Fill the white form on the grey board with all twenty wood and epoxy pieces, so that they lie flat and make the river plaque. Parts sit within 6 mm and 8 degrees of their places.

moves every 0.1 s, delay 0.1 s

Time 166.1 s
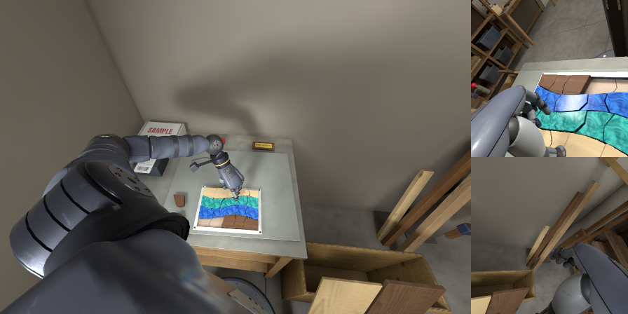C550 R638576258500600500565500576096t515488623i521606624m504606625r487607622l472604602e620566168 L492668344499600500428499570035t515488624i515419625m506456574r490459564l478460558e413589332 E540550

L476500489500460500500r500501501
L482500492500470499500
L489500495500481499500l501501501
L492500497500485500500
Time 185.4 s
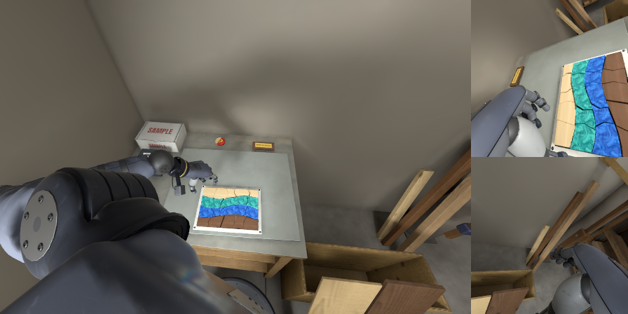C550 R638576258500600500565500576096t515488623i521606624m504606625r487607622l472604602e619566168 L469652346500600499415500447047t515496624i515411625m506457574r490460566l478460559e385587289 E540550

L498497506500494500500
Ll501501501
hold
hold
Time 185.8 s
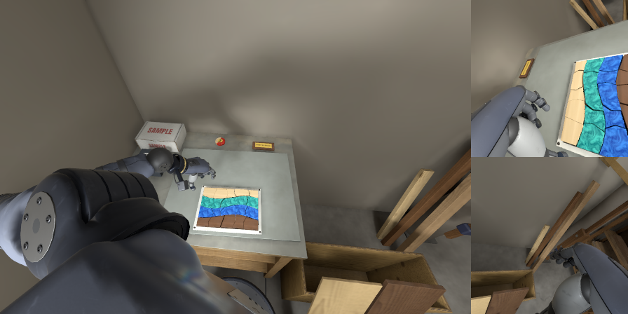C550 R638576258500600500565500576096t515488623i521606624m504606625r487607622l472604602e619566168 L468652347500600499418500442047t515496624i515411625m506457574r490460566l479461560e386588287 E540550

hold
hold
hold
hold
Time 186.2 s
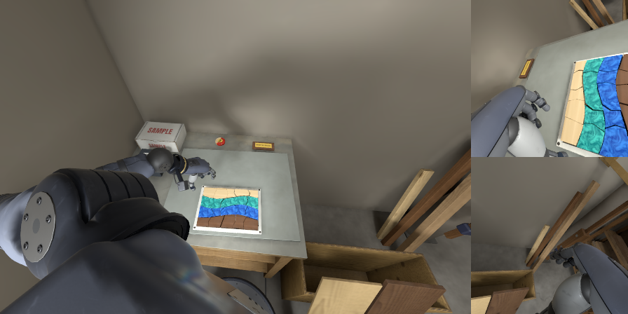C550 R638576258500600500565500576096t515488623i521606624m504606625r487607622l472604602e619566168 L468652347500600499418500442047t515496624i515411625m506457574r490460566l479461560e386588287 E540550

hold
hold
hold
hold
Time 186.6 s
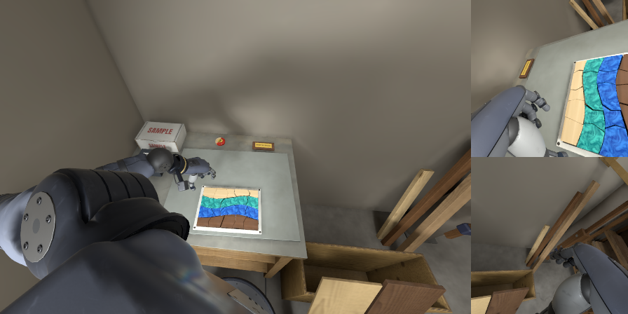C550 R638576258500600500565500576096t515488623i521606624m504606625r487607622l472604602e619566168 L468652347500600499418500442047t515496624i515411625m506457574r490460566l479461560e386588287 E540550

done
